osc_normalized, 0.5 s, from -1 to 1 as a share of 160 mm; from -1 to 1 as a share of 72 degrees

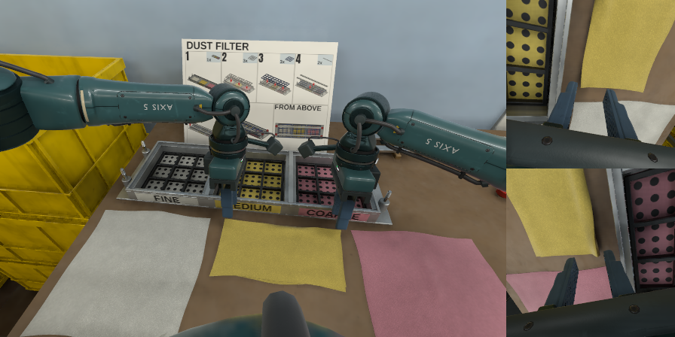R 424 -136 58, -25 1 -97, 97 -2 -25, 34. L 428 88 60, -25 0 -97, -97 3 25, 34. Base. Head 6 43. Camera 112 8 465, 73 7 -68, 10 -100 0

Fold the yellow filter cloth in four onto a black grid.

[-0.044, -0.012, 0.015, 0.006, -0.023, 0.058, 0.39, -0.003, 0.011, 0.011, 0.008, -0.025, 0.046, 0.38, 0.000, 0.000, 0.000, 0.000, 0.000]
